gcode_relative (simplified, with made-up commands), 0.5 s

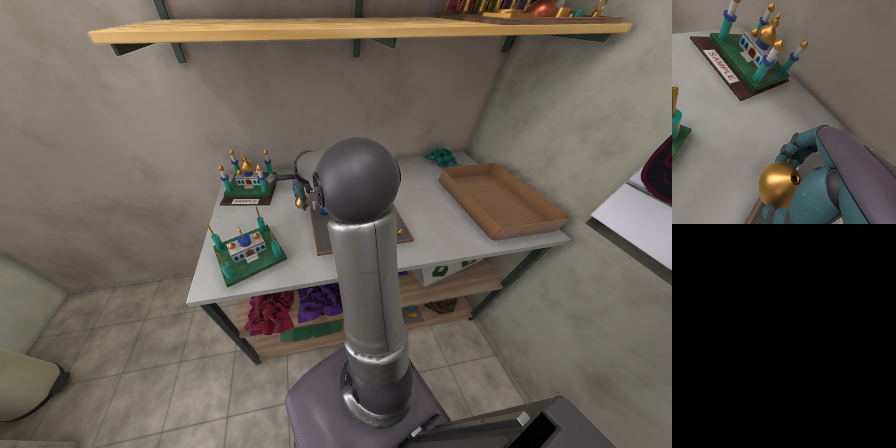R 624 -73 953, 0 0 -100, 99 -15 0, 44, tips 15 16 124, 24 76 125, 6 75 125, -10 43 56, -22 42 51. Base. Camera 14 115 1466, 62 -33 -71, -47 -88 0

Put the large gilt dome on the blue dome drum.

G91 G1 X-16.7 Y115.8 Z22.4 A-0.2 B0.2 C5.9 S29.4
